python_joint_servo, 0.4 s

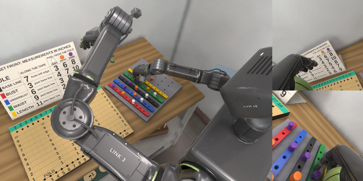R joints 30 36 -38 93 24 -65 36, 547 -242 45, 0 -1 -100, 100 -1 0, 11, tips 15 29 124, 16 66 125, 6 45 64, -10 41 58, -22 40 53. L joints 106 14 -79 81 -111 93 -115, 555 2 430, 0 0 -100, -100 0 0, 96, tips 15 12 123, 21 -106 124, 4 -106 125, -13 -107 122, -28 -104 102. Torso joints 468. Base. Camera 98 374 988, 35 -48 -81, -74 -67 7
right.servo_j([0.517, 0.635, -0.669, 1.623, 0.420, -1.138, 0.636])
right.gripper.move(0.011)
right.move_thumb(0.015, 0.029, 0.124)
right.move_index(0.016, 0.066, 0.125)
right.move_middle(0.006, 0.045, 0.064)
right.move_ring(-0.010, 0.041, 0.058)
right.move_little(-0.022, 0.040, 0.053)
left.servo_j([1.854, 0.242, -1.373, 1.421, -1.936, 1.619, -2.007])
left.gripper.move(0.096)
left.move_thumb(0.015, 0.012, 0.123)
left.move_index(0.021, -0.106, 0.124)
left.move_middle(0.004, -0.106, 0.125)
left.move_ring(-0.013, -0.107, 0.122)
left.move_little(-0.028, -0.104, 0.102)
torso.move(0.468)
base.move(0.000, 0.000, 0.000)

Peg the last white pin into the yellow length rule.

right.servo_j([0.579, 0.663, -0.639, 1.595, 0.503, -1.161, 0.570])
right.gripper.move(0.014)
right.move_thumb(0.015, 0.026, 0.124)
right.move_index(0.016, 0.067, 0.125)
right.move_middle(0.006, 0.044, 0.069)
right.move_ring(-0.010, 0.040, 0.063)
right.move_little(-0.021, 0.039, 0.059)
